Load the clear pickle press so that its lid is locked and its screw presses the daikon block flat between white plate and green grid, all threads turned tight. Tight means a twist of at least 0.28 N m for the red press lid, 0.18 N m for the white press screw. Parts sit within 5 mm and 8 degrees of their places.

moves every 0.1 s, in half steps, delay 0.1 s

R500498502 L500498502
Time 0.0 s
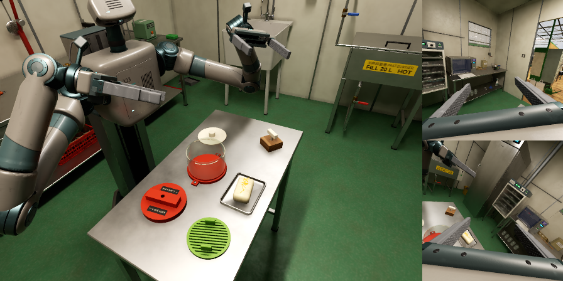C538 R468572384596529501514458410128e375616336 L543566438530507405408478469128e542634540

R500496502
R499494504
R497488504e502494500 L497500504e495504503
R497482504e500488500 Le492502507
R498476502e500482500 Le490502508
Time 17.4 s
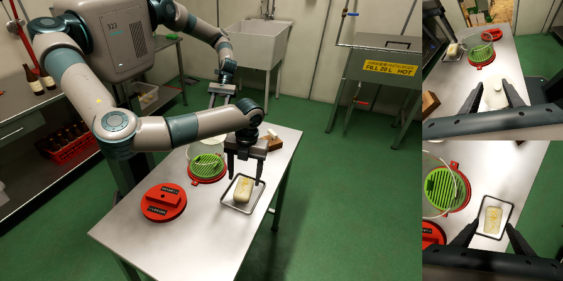C538 R522660393499600501594501466080e442585366 L495658482472568433408501540055e504603611

L483528494504512499497
R498500500 L489514494
hold
hold
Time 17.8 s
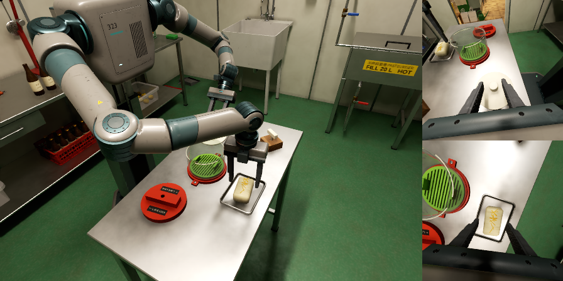C538 R522661393500600500594500467080e441585366 L494662481468569435410500544052e504606609

R498498500500498500500
hold
hold
hold
hold
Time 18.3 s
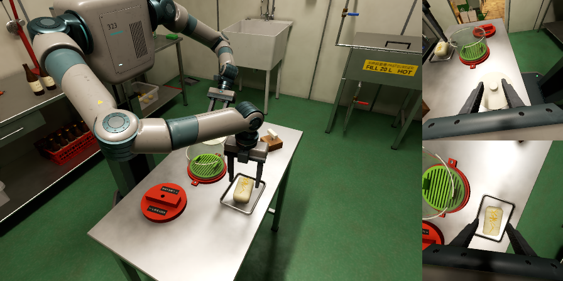C538 R522661393500600500595500467080e442585366 L494662481468569435410501544052e504606609

hold
R496498499 L496498499
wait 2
R496500499500500500497 L496498499
R496504499
R496510499
R496512499
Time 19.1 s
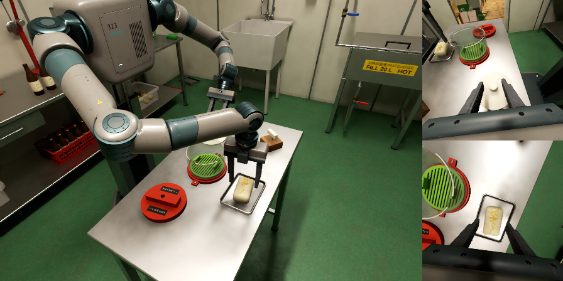C538 R522662393500600500595500467077e441586366 L493662481468569435410501544052e504606609

R496514497498502498500
R496514497498502498496
R496514499
R498514500500500500500
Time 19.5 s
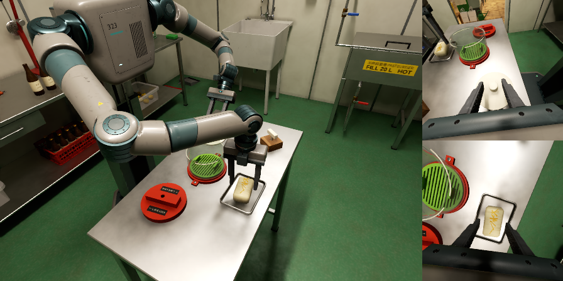C538 R522664393500600500594500467073e441587366 L493662481468569435410500544052e504606609

R498514500
R498514500
R498514500
R498512500500500500497
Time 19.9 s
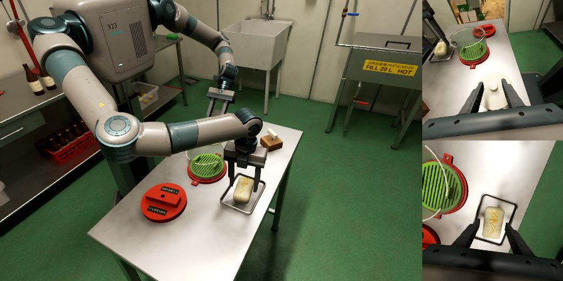C538 R522667393500600500594500467073e441588367 L494662481468569435410500544052e504606609

R496510499
R496506499
hold
hold
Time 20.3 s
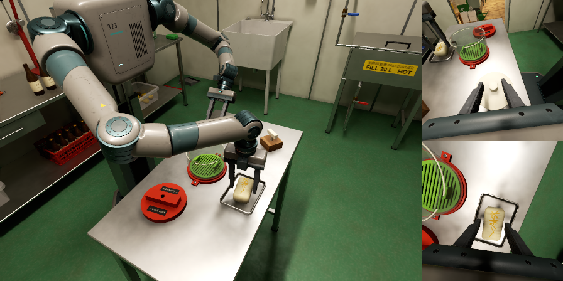C538 R522668393500600500594500467070e441589367 L493662481468569435410500544052e504606609

R498500500
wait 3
R498498500500500500483
hold
hold
